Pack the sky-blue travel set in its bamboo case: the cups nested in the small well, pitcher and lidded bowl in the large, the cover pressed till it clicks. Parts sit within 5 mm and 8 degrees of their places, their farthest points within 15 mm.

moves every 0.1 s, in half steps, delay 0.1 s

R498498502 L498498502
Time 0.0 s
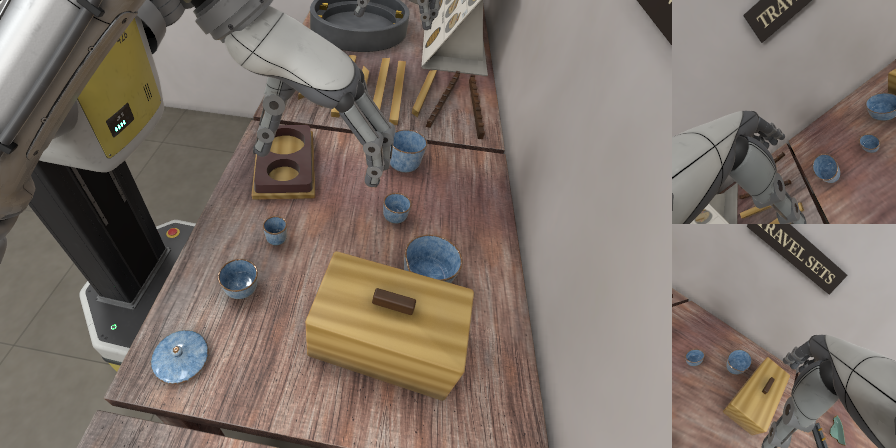C549 R498567338500600500597500477104t509490633i525612635m507613635r489613631e418565298 L529573439500600500403500523104t509510633i525388635m506387635r489387631e489555527

hold
Rr500489501
Rr499455493
Ri501500500r499437468
Rr500447443
Rr500476450
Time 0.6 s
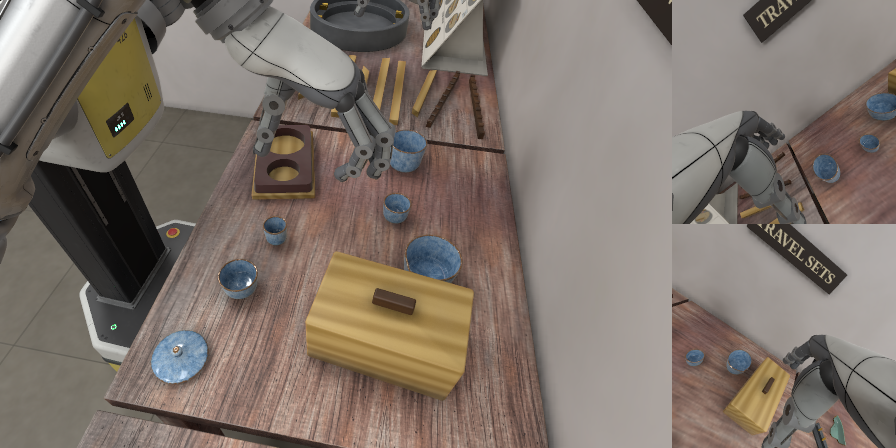C549 R498567338500600500597500477104t509490633i525612635m507613635r488567622e418565298 L529573439500600500403500523104t509510633i525388635m506387635r489387631e489555527

hold
Rr501500492
Rt500502501i500499500
R481500507498498498500t501506501i500496501m500496500r501500499
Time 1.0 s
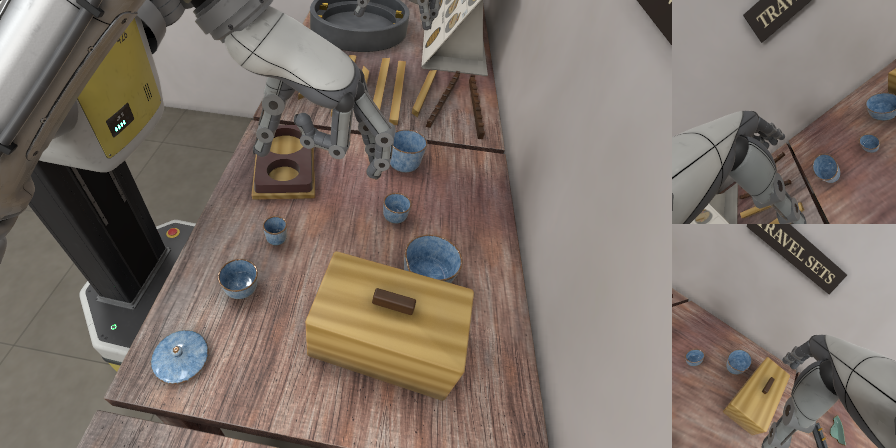C549 R498567338500600500597500477104t509490633i526612635m507613635r488543573e418565298 L529573439500600500403500523104t509510633i525388635m506387635r489387631e489555527

R453504515499494496500t501509501i500493500m500493500
R426514521499488494500t502510500i500491500m500490500
R409532526500484498500t501507500i500490500m500489500
R409554526500484500500i500496500m500490500
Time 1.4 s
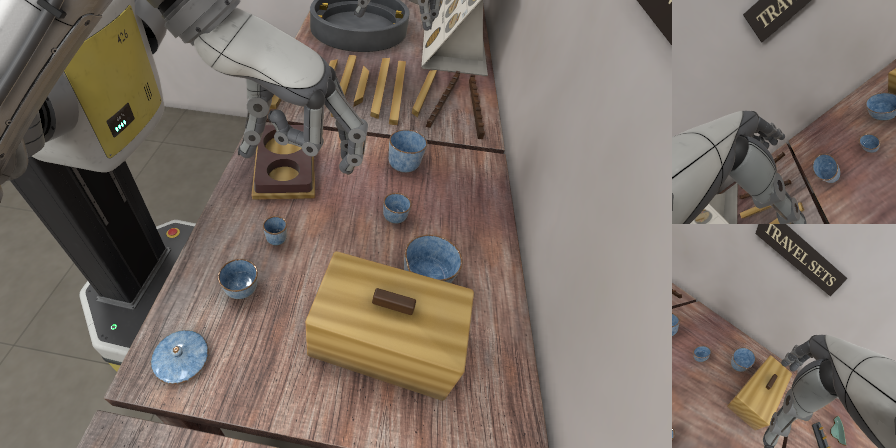C549 R489569340503600499598497481090t510499635i526604636m506606635r489543572e411566294 L529573439500600500403500523104t509510633i525388635m506387635r489387631e489555527

R422574522502484502500t500502499i500495500m500495500
R436588518502482502500i500496500m500497500
R447596516502482502500t501504500
R458602512502482502500
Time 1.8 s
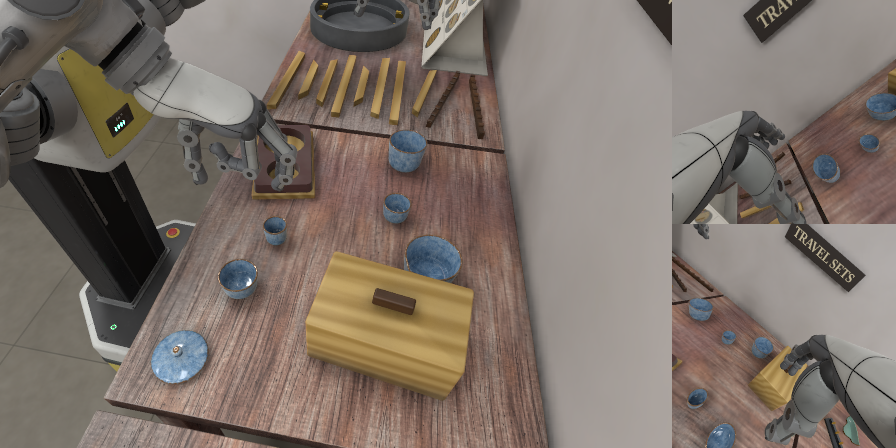C549 R474581344503600499600497492078t511503634i526598636m506597635r489543572e393571288 L529573439500600500403500523104t509510633i525388635m506387635r489387631e489555527

R468608509502482502500t500506500i500497500m500496500r500500499
R476610508502484500500t501524498i499487499m500487498r500500497
R483610507500484500500t500504500i500498500m500498500r500500499
R487604504500484500500t499494500i500504500m500504501r500500501
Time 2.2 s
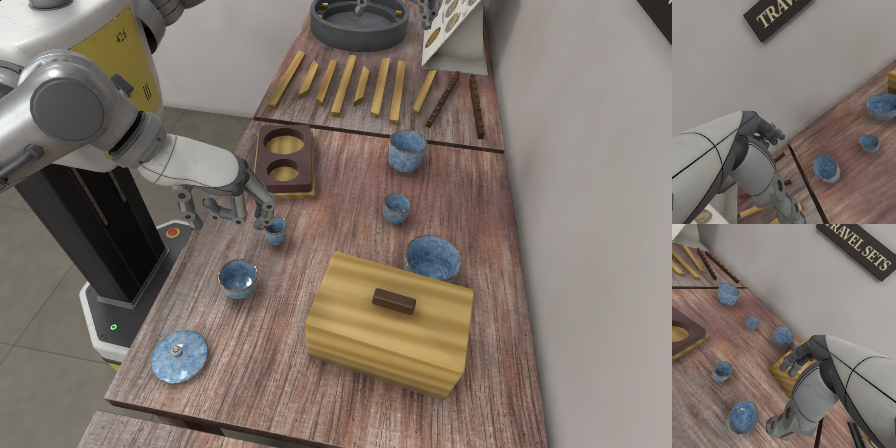C549 R466607346503600500600497506062t512513634i525591635m506591635r489543570e377574286 L529573438500600500403500523104t509510633i525388635m506387635r489387631e489555527

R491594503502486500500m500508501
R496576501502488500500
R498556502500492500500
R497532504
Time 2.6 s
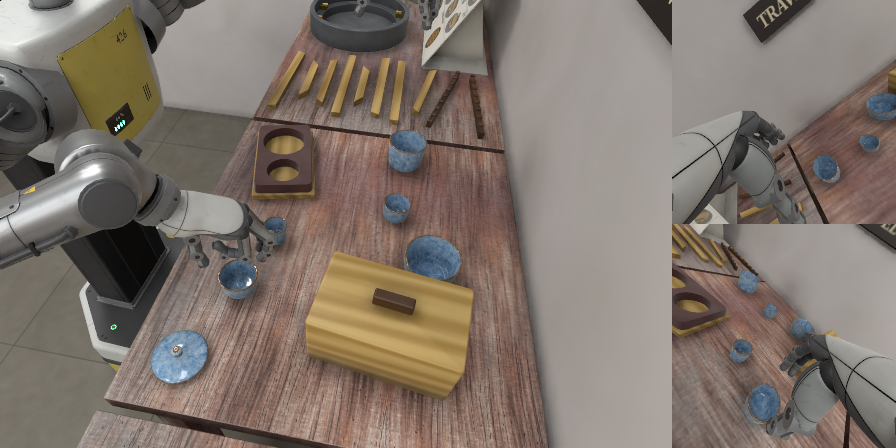C549 R464626347502600501599498516071t512508634i525594636m506595636r489543571e372578286 L529573438500600500403500523104t509510633i525388635m506387635r489387631e489555527

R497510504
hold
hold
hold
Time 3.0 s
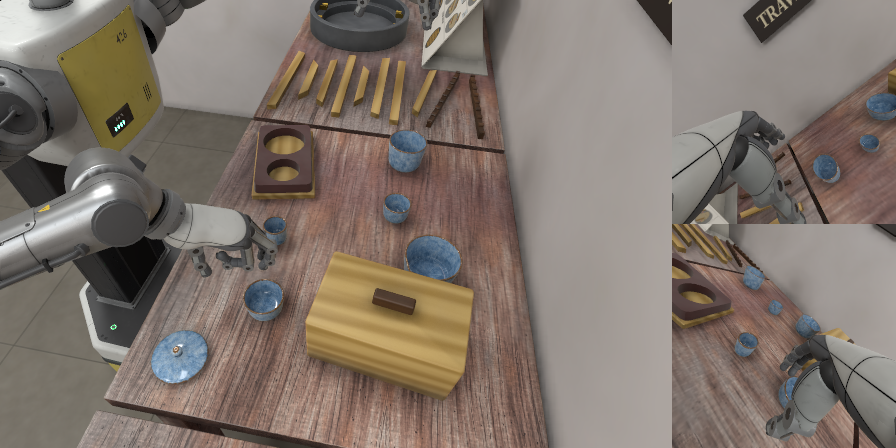C549 R464632347502600501598498518072t511507634i525595635m506595635r489543571e372580286 L529573438500600500403500523104t509510633i525388635m506387635r489387631e489555527

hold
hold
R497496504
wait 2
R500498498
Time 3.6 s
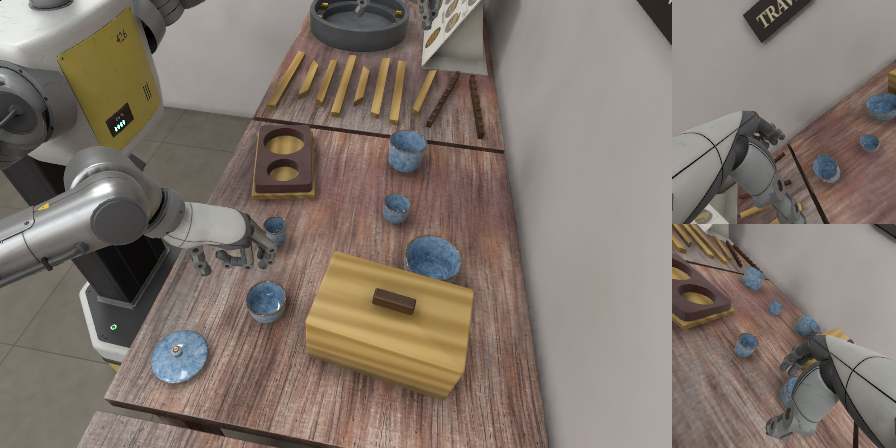C549 R464631347502600501598498518072t511507634i525595635m506595635r489543571e372580286 L529573438500600500403500523104t509510633i525388635m506387635r489387631e489555527

R516498486500508500500
R533498471500516500500
R545500461500522500500
R547500461498522500500
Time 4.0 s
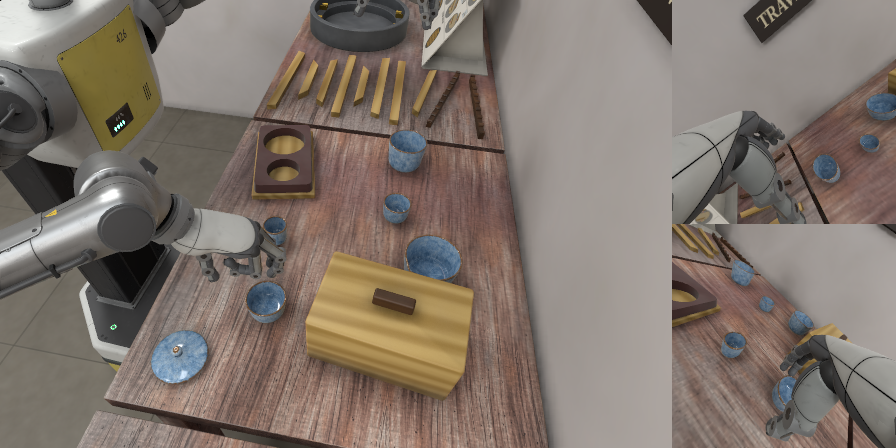C549 R469631343502600501599498510072t511507634i525595635m506595635r489543571e374582285 L529573439500600500403500523104t509510633i525388635m506387635r489387631e489555527

R538500467498518500500
R526498478498514498500
R512498488
hold
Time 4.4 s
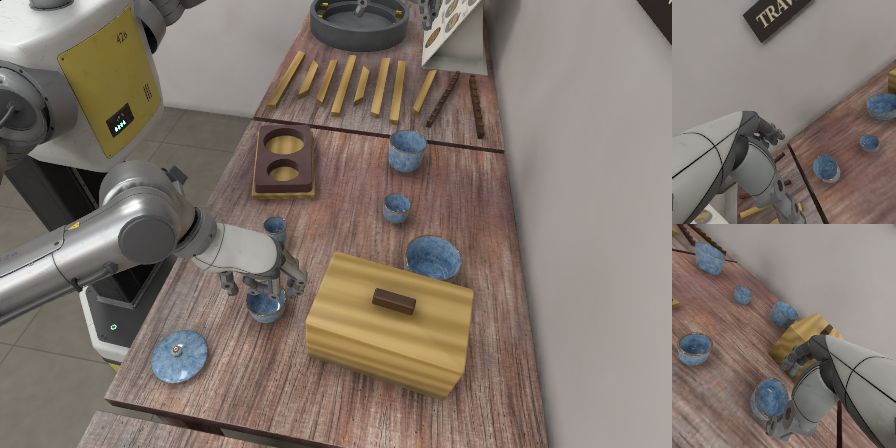C549 R476632336503600500600497498072t511507634i525595635m506595635r489543571e379586285 L529573438500600500403500523104t509510633i525388635m506387635r489387631e489555527

R500498502
R499498504500500500500
R500500502
R497516504
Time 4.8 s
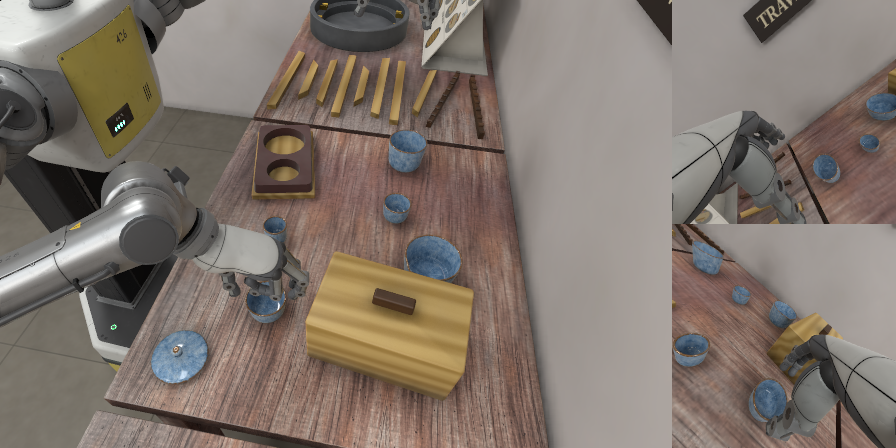C549 R477632336503600500600497498072t511507634i525595635m506595635r489543571e380586285 L529573438500600500403500523104t509510633i525388635m506387635r489387631e489555527

R497530506
R497530504
R498524502t500501500i500499500m500498500
R498514502t501504500i500495500m500495500
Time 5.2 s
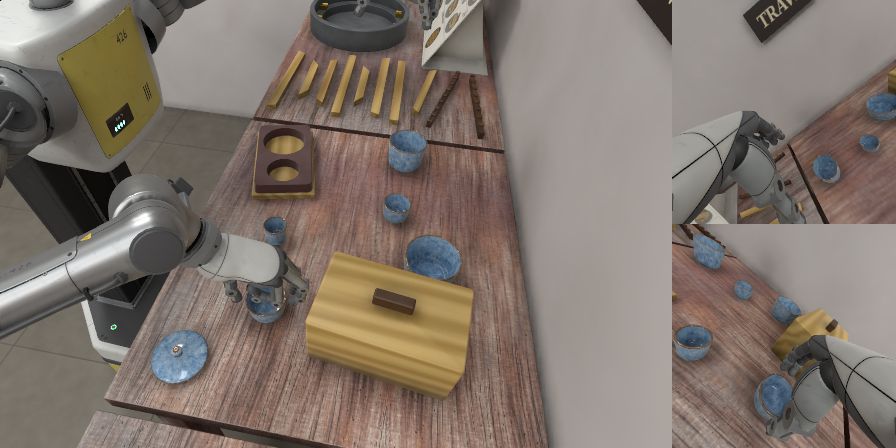C549 R477638336503600500600497498072t511507634i525595635m506595635r489543571e380589285 L529573438500600500403500523104t509510633i525388635m506387635r489387631e489555527

R497506504
Ri500495500m500495500
R500498502t501503500i500495500m500495500
Rt501503500i500495500m500495500
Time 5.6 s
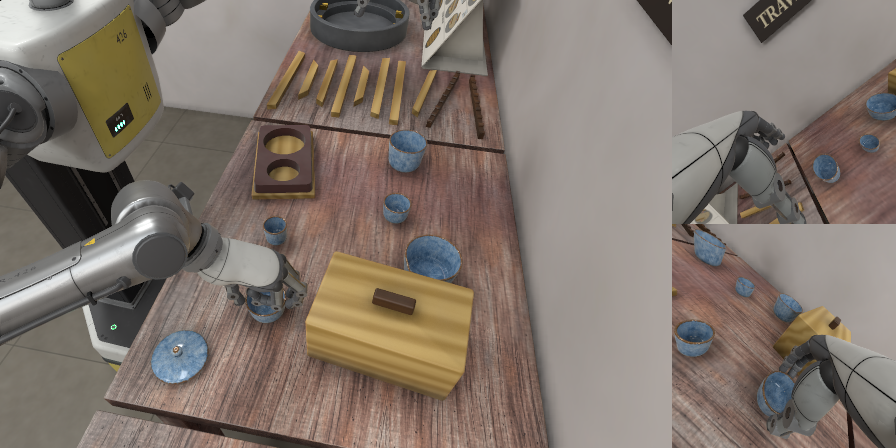C549 R476639336503600500600497498063t512511634i525589635m506590635r489543571e380589285 L529573438500600500403500523104t509510633i525388635m506387635r489387631e489555527

Rt501504500i500495500m500495500
Rt500501500i500499500m500499500
Rt500506500i500498500m500498500r500500499
Rt501511499i500497500m500496499r500500497
Rt501513499i500495500
R497494504t501513498i499493499m500493498r500500497
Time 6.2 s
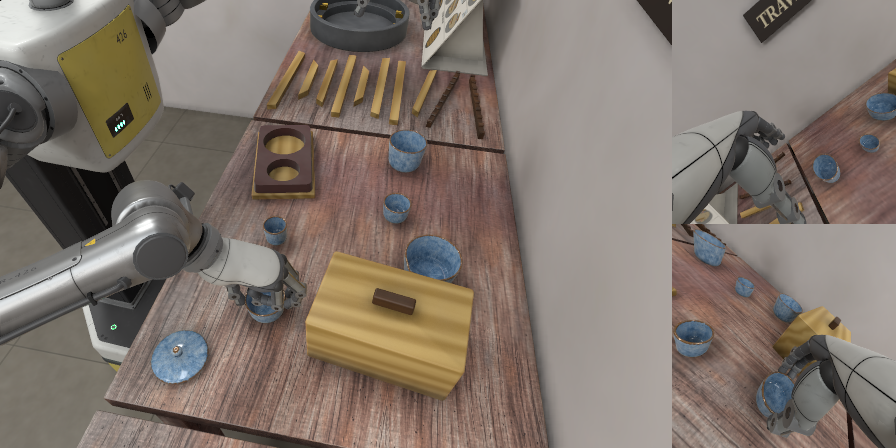C549 R477639336503600500600497498059t512512634i526586636m506587636r489543571e380590285 L529573438500600500403500523104t509510633i525388635m506387635r489387631e489555527

R497470506t501512499i499492499m500492498r500500497
R498446512t500512499r500500497
R500434538t501512499r500500497
R502434567t501513499m500494499r500501497
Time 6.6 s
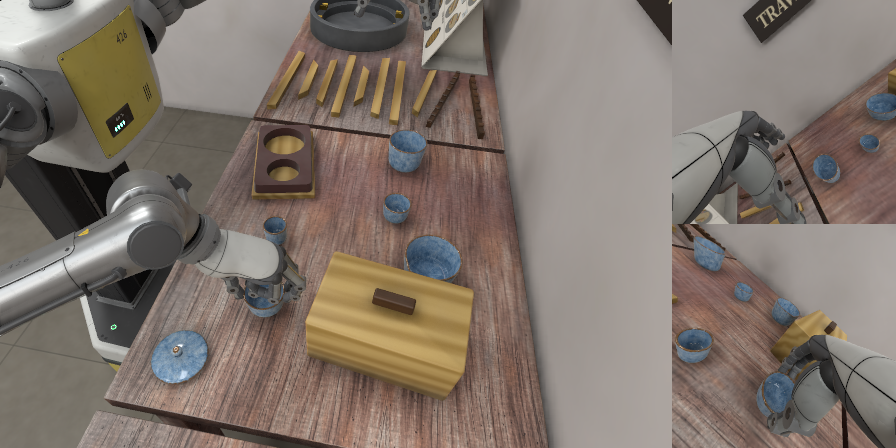C549 R476634337503600500600497498057t512512634i526586635m506586635r489544566e380588285 L529573438500600500403500523104t509510633i525388635m506387635r489387631e489555527

R502448589t501513499r500501497
R502464602t501513499r500501497
R502476606t501513499
R501484608t501513499r500501498
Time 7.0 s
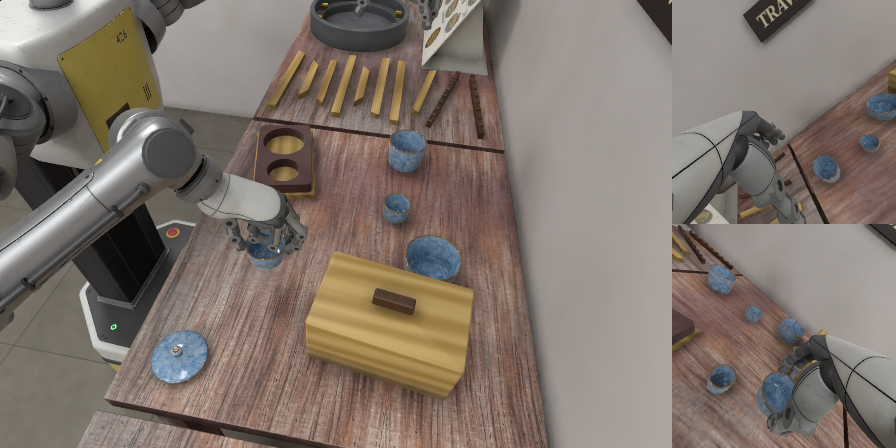C549 R477624351503600500600497498057t512512634i526586635m506586635r489544563e398590287 L529573439500600500403500523104t509510633i525388635m506387635r489387631e489555527

R501492609t501513499
R501496609t501513499r500502499
R503498610t501513499
R501500609t501513499
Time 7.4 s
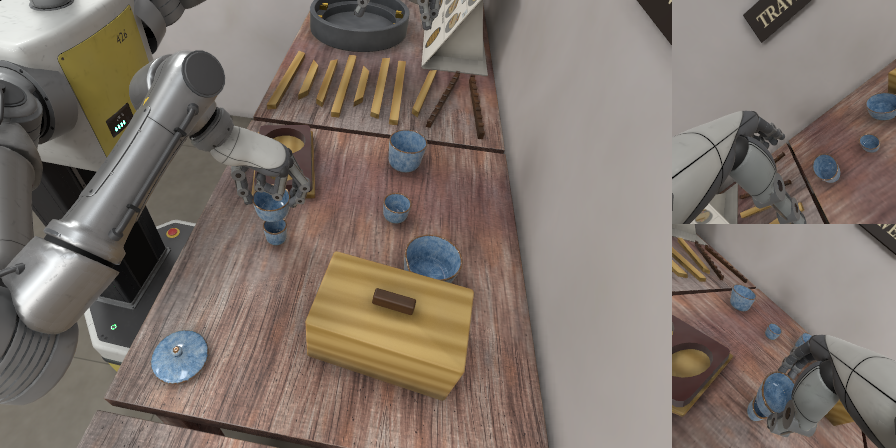C549 R477621377503600500600497497057t512512634i526586635m506586635r489546560e424592297 L529573439500600500403500523104t509510633i525388635m506387635r489387631e489555527

R501504608t501513499e606476584
R502508606t500513499e590456583
R499512593t500513499e572454580
R498518579t500513499e556468570
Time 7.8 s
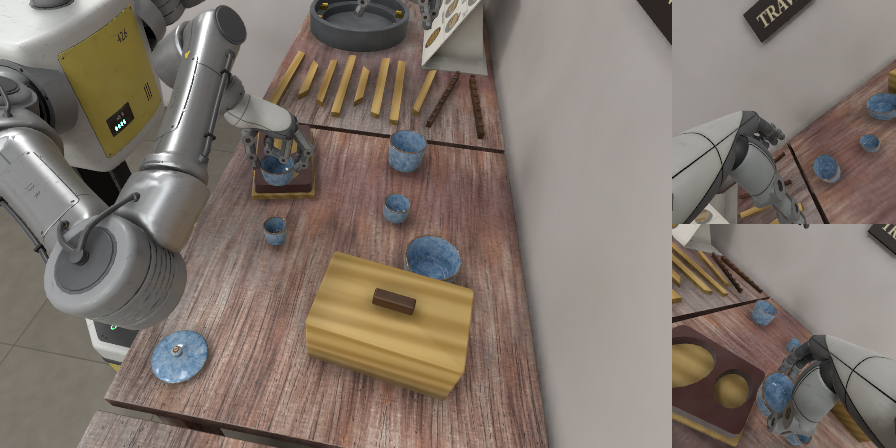C549 R478623400503600500600497497057t512512634i526586635m506586635r489547560e448587315 L529573439500600500403500523104t509510633i525388635m506387635r489387631e489555527

R500524551t500513499e532476543
R500524526t500513499
R497516508t500513499
Rt500513499
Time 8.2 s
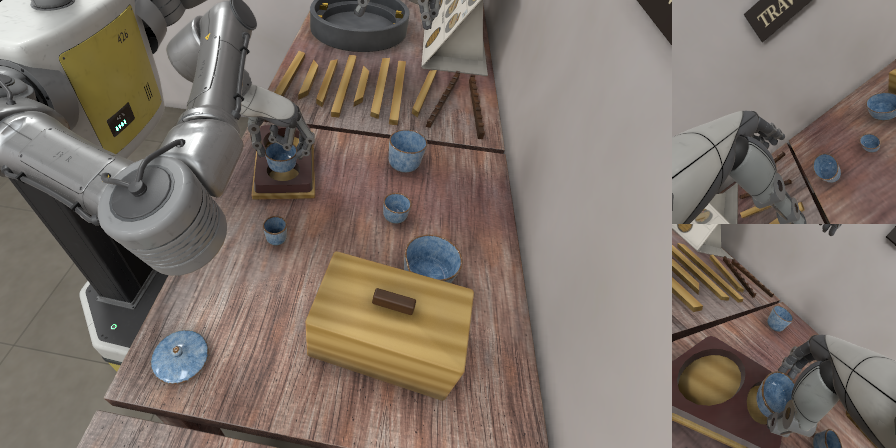C549 R478628412503600500600497497057t512512634i526586635m506586635r489547560e456581326 L529573439500600500403500523104t509510633i525388635m506387635r489387631e489555527

Rt500513499
Rt500513499
Rt500513499
Rt500513499
Rt500513499
Rt500513499
Rt500513499
Rt500513499
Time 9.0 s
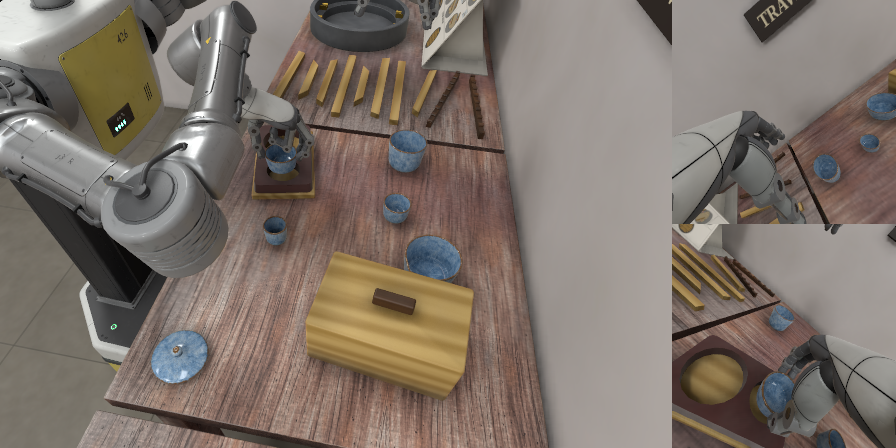C549 R478629412503600500600497498057t512512634i526586635m506586635r489547560e456582326 L529573439500600500403500523104t509510633i525388635m506387635r489387631e489555527

Rt500513499
Rt500513499
R498506498t500511499i499494499
R500518498t500510500i499495500m501495500
R502524500t500509500
R500524500t500509500i500496500m500496500
R498520500t500509499m500496499r500499501
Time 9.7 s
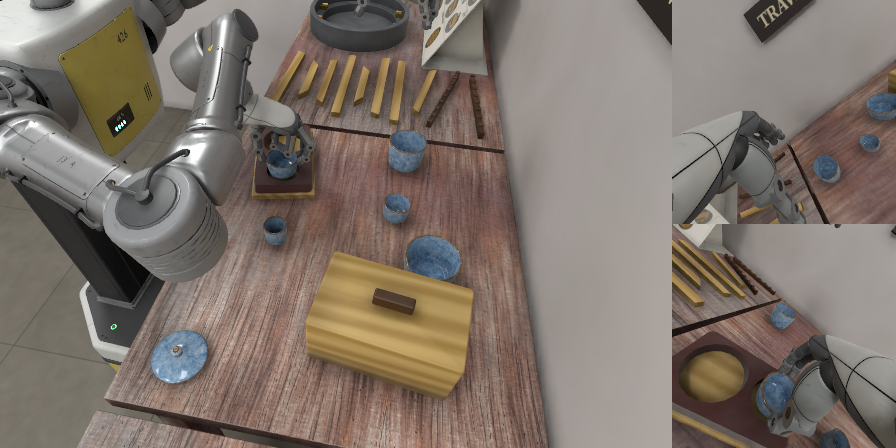C549 R479632412503600500600497498058t512512634i526586636m507586636r489547560e456584326 L529573439500600500403500523104t509510633i525388635m506387635r489387631e489555527

R498514502t500508499
R498508502t500504500i499498500m500498500
Rt500500501i499500500m500500501r500501499
R498500500i500501500m500501500
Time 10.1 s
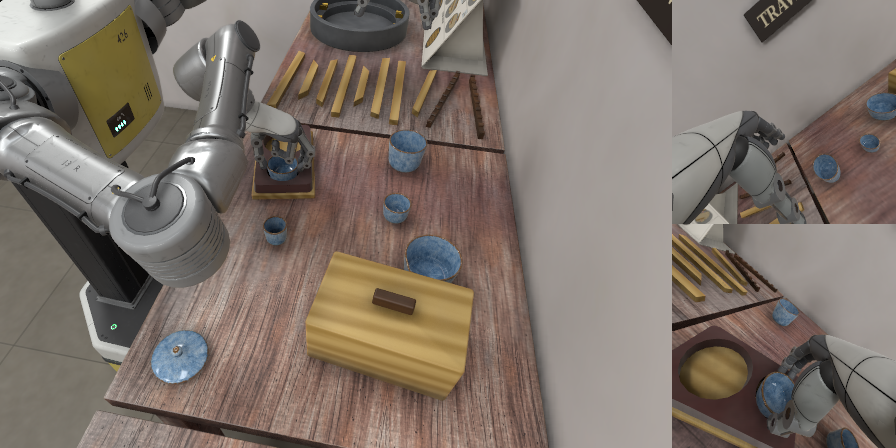C549 R479636412503600500600497498058t512512634i526586636m507586636r489546561e456587326 L529573439500600500403500523104t509510633i525388635m506387635r489387631e489555527

Rt500499500i500501500
Ri500501500m500501500
Rt500499499i500502500m500502500
Rt499496500i500504500m500504500
Ri500504500
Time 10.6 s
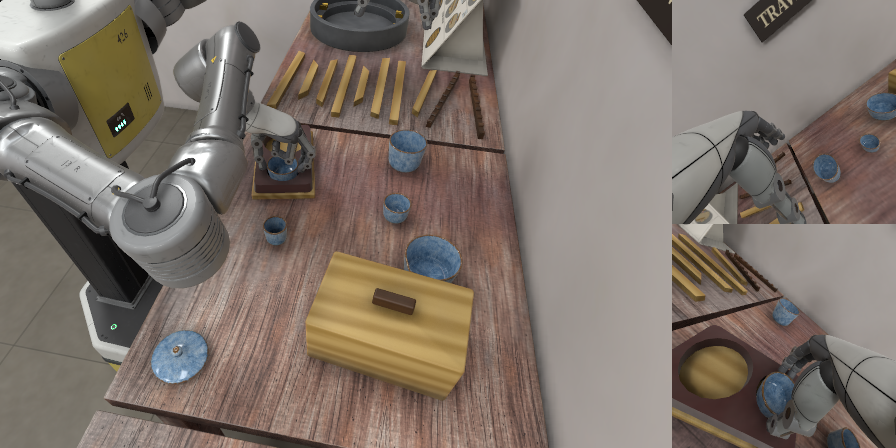C549 R479636412503600500600497498063t512509634i526588636m507588636r489547560e456587326 L529573439500600500403500523104t509510633i525388635m506387635r489387631e489555527

Rt500498500i500504500m500504500r500498504
Rt500502500r500497507
Rr500497507
R498486500r500499506
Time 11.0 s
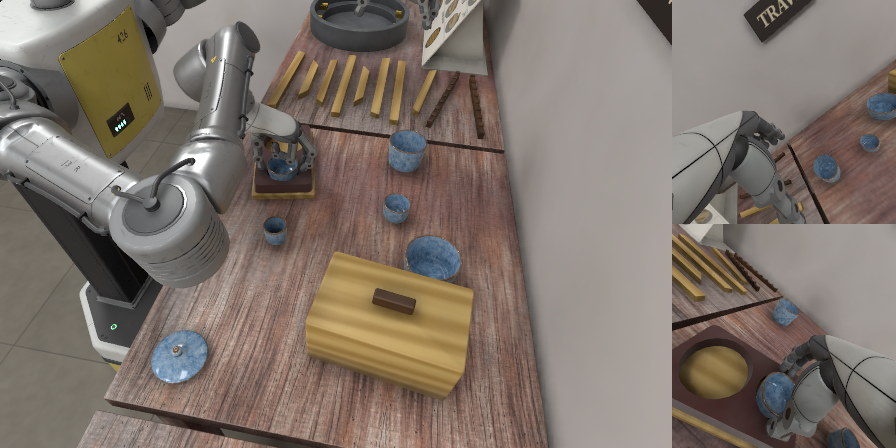C549 R479636412503600500600497498069t511507634i526592636m507593636r489544565e456587326 L529573439500600500403500523104t509510633i525388635m506387635r489387631e489555527

R500462498r500500504
R520450491r500500503
R550452478
R572462465
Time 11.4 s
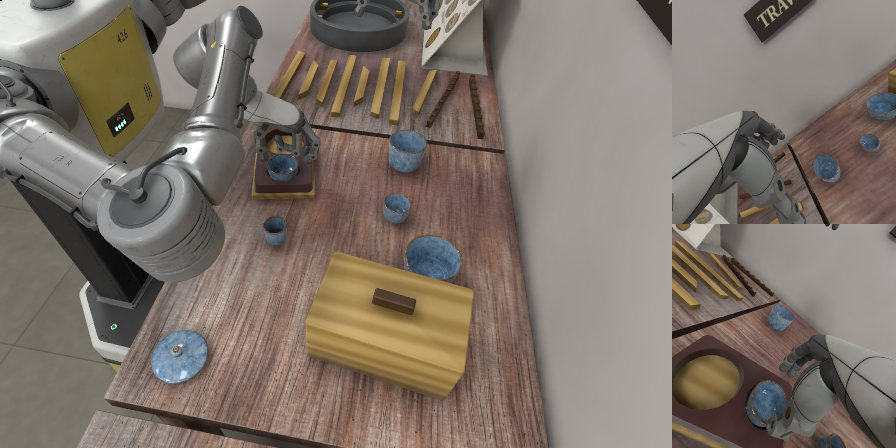C549 R482628411503600500600497498068t512508634i526593636m507593636r489544570e455583325 L529573439500600500403500523104t509510633i525388635m506387635r489387631e489555527

R583476461r500500501
R587488459t500502500i500498500m500497500
R589494459t501503500
R589498459t500499500i500501500m500499500
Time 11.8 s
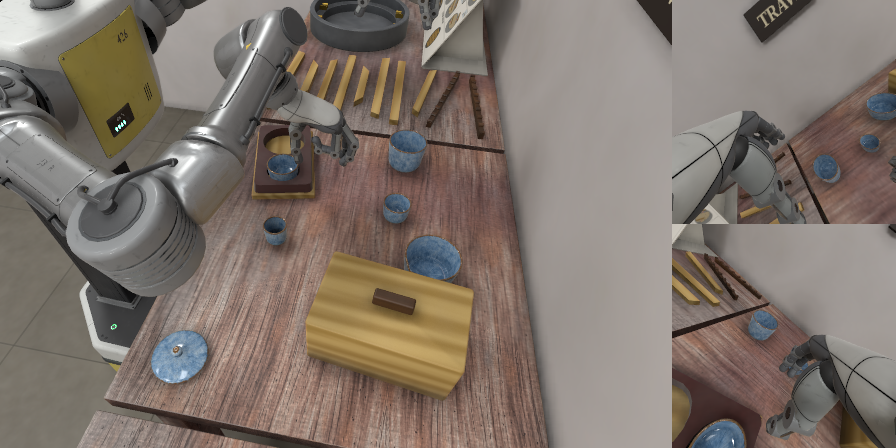C549 R500624403502600500600498498066t512509634i526592636m507592636r489544571e451581320 L529573439500600500403500523104t509510633i525388635m506387635r489387631e489555527

R589500459t500504500i500498500m500497499r500500499
R589504459t500500499i500499500m500499500r500499500
R589508461i500501500m500499500r500499500
R583514464t500500499i500500499m500501500
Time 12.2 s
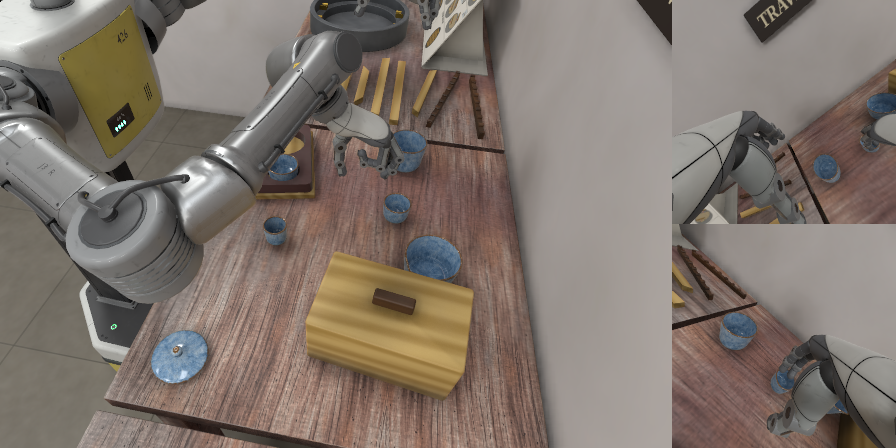C549 R518624395502600500600498498062t512512634i526590636m507589635r489543571e450582319 L529573439500600500403500523104t509510633i525388635m506387635r489387631e489555527

R570518469t500501500
R550524478i500499500r500501500e512528512
R526528488
R509524497
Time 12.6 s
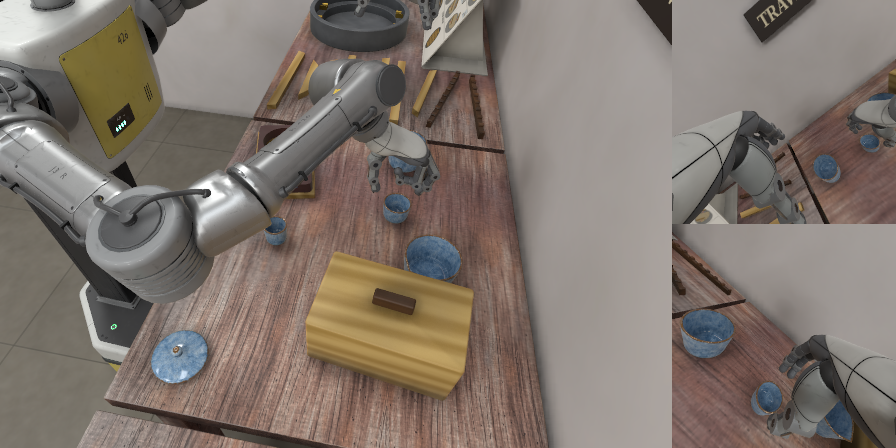C549 R533628389502600500600498498063t512512634i526590635m507590636r489543571e452586321 L529573439500600500403500523104t509510633i525388635m506387635r489387631e488555527

hold
R498502500
R498498500
hold
R498506502
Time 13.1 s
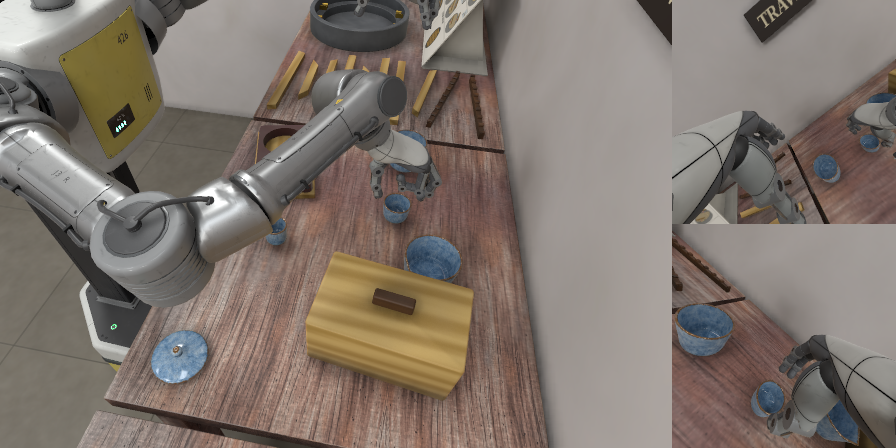C549 R535631388503600500600497498062t512512634i526590636m507590635r489544571e452588321 L529573439500600500403500523104t509510633i525388635m506387635r489387631e488555527

R497522504
R497532504
R498528502
R498520500t501504500i500497500m500496500
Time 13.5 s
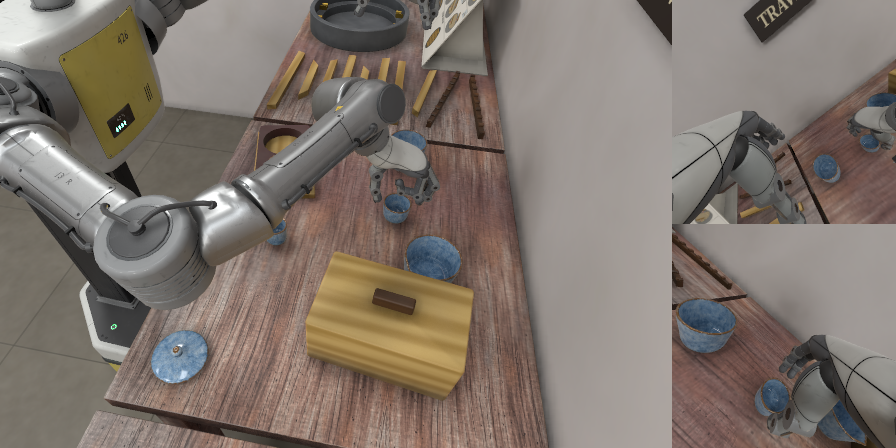C549 R535635389503600500600497498062t512512634i526590636m507590635r489544571e453590321 L529573439500600500403500523104t509510633i525388635m506387635r489387631e488555527

Rt501505501i500495500m500495500
R498502502i500495500m500495500
Rt501504500i500495500m500495500
Rt501504500i500495500m500495500
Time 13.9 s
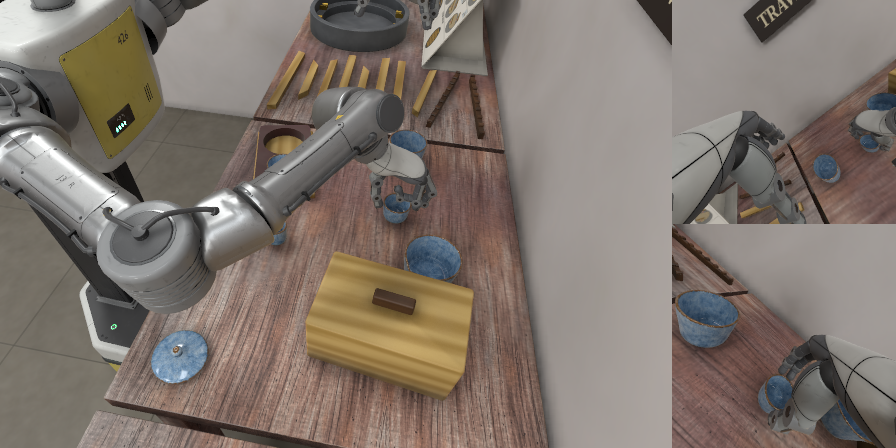C549 R535638388503600500600497498055t513516634i526587636m507586636r489544571e452592321 L529573439500600500403500523104t509510633i525388635m506387635r489387631e488555527

Rt501504500i500495500m500495500
Rt500499500i500499500m500499500
Rt500505499i500499499m500498499r500500499
Rt501510498i499497499m500496498r500500497
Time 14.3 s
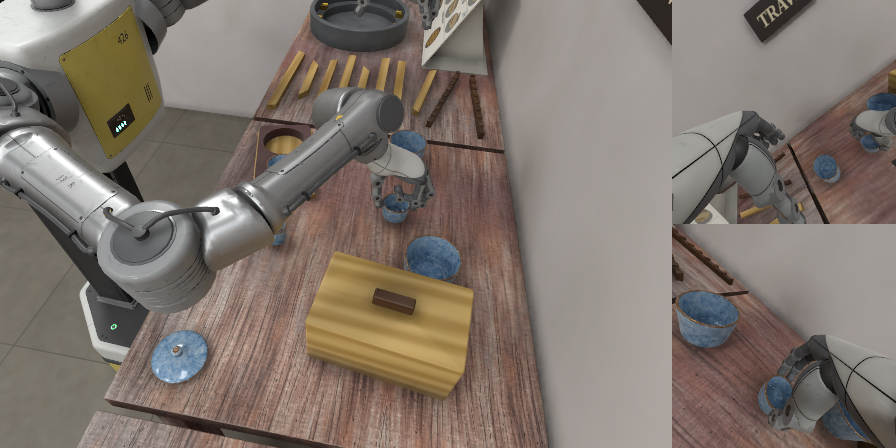C549 R535638389503600500600497498050t513516634i526583636m507583636r489544571e453592321 L529573439500600500403500523104t509510633i525388635m506387635r489387631e488555527

Rt501513498i499495499m500495498
Rt501511499m500494499r500500497
R498482500t501511499i500494500r500500497
R496456501t500511499r500500497
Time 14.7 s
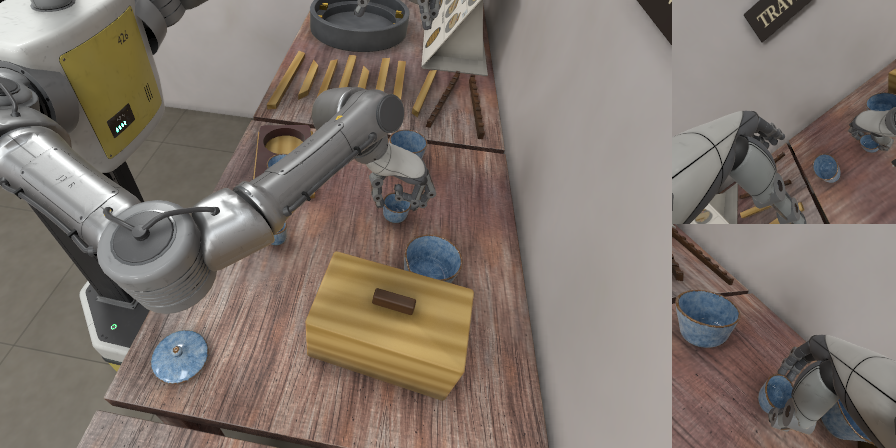C549 R535639389503600500600497498048t513519634i525583635m507583635r489544568e453592321 L529573439500600500403500523104t509510633i525388635m506387635r489387631e488555527

R485432506t500511499r500500497
R463420514t500512498r500501497
R442422523t501512498r500501497
R422438532t501512498r500501497
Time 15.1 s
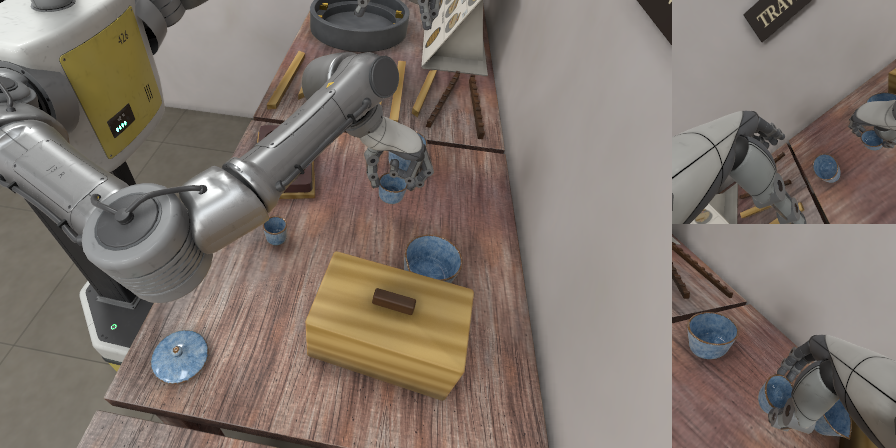C549 R531626390503600500600497498048t513518634i526582636m507582635r489544564e452585321 L529573439500600500403500523104t509510633i525388635m506387635r489387631e488555527

R409460538t500511498
R402476541t500511498r500501498e498488500
R400488543t500511498e500492500
R398496543t500511499r500501499
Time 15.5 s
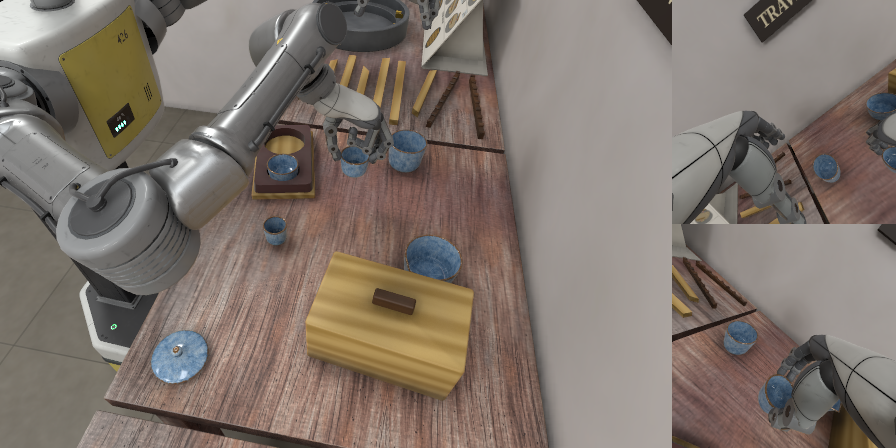C549 R513617397504600500600496498048t513519634i526582636m507582636r489545561e450579319 L529573439500600500403500523104t509510633i525388635m506387635r489387631e488555527

R398502543t500511499
R400506543t501511499
R404512542t501512498
R415518537t501512498
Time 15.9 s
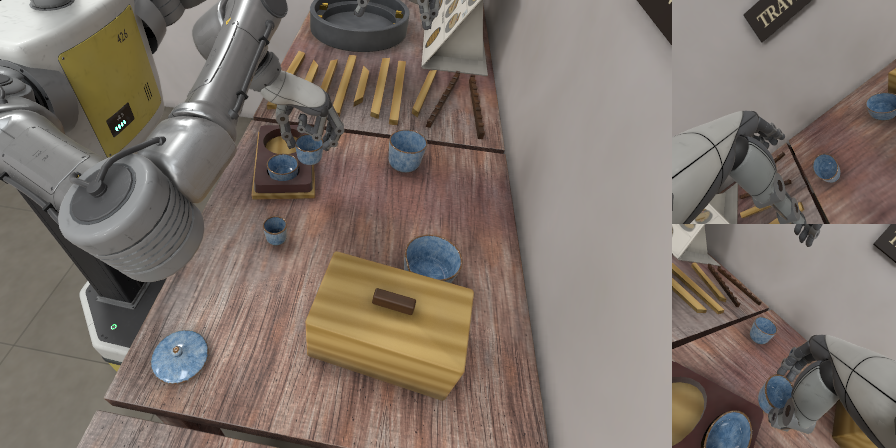C549 R490617407504600500600496498048t513518634i526582636m507582636r489546560e451576321 L529573439500600500403500523104t509510633i525388635m506387635r489387631e489555527

R437524526t501512498
R461530516t501511499i499494499
R481524507t501511499
R491512503t501511498
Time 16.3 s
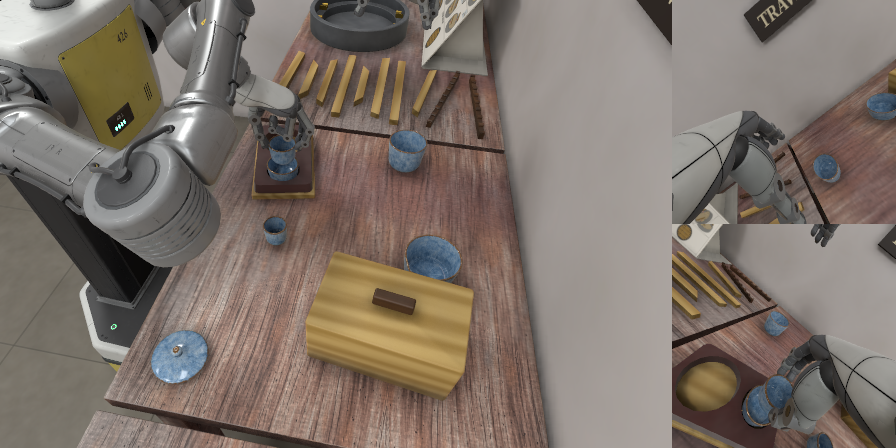C549 R478623412503600500600497498048t513518634i526582636m507582636r489546560e455576326 L529573439500600500403500523104t509510633i525388635m506387635r489387631e489555527

R496502501500500502500t501512498i499495499
Rt501512498
Rt501512498
R500506500t500510499
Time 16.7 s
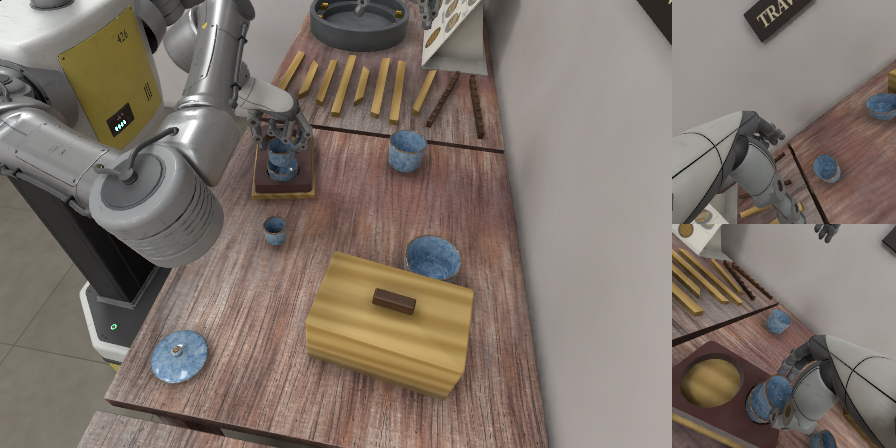C549 R478624412502600500600498498048t513518634i526582635m507582636r489546560e455577326 L529573439500600500403500523104t509510633i525388635m506387635r489387631e489555527

R500520500t500509499i499496500m500495499
R500530500t500508499
R498530500t500508499m500496499
R498524500t500507499
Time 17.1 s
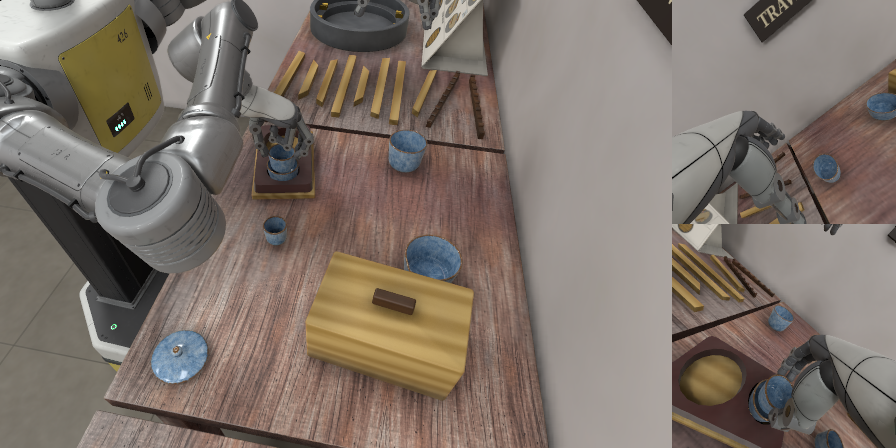C549 R478628412502600500600498498048t513518634i525582636m507582636r489546560e456579326 L529573439500600500403500523104t509510633i525388635m506387635r489387631e489555527

R498516500t500507499i500497499r500500501
R498508500t500504500i500498500m500498500
R498504500t500501500i500501500m500500501r500500499
Rt500499500m500501500r500500499
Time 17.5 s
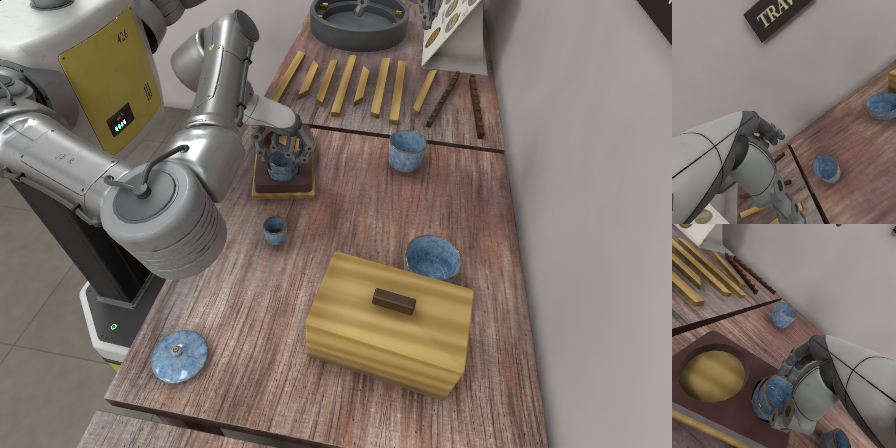C549 R478632412502600500600498498049t513517634i526582636m507583636r489546561e456582326 L529573439500600500403500523104t509510633i525388635m506387635r489387631e489555527

Ri500501500
Rt500499500i500501500m500501499
Rt500499500i500502500m500502500
Rt499496500i500504500m500504500
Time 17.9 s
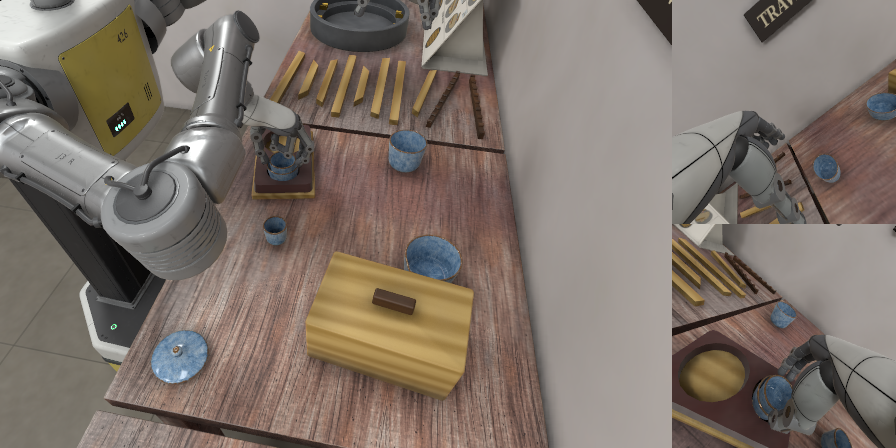C549 R478632412502600500600498498052t513516634i526584636m507584636r489546560e456582326 L529573439500600500403500523104t509510633i525388635m506387635r489387631e489555527

Rt500497500r500500501
Rt500499500r500498505
Rr500499506
Rr500499506
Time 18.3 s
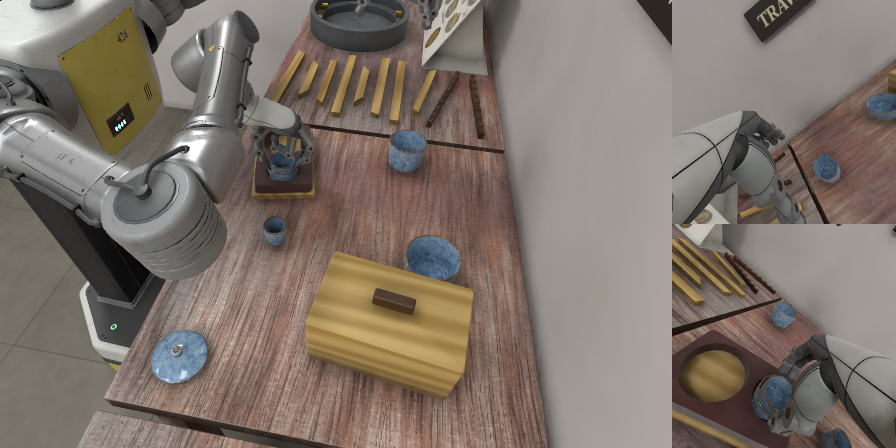C549 R479632412502600500600498498058t513513634i526588636m507588636r489545563e456582326 L529573439500600500403500523104t509510633i525388635m506387635r489387631e489555527

R496486499r500499506
R497464495r500499505
R498454475
R495462441
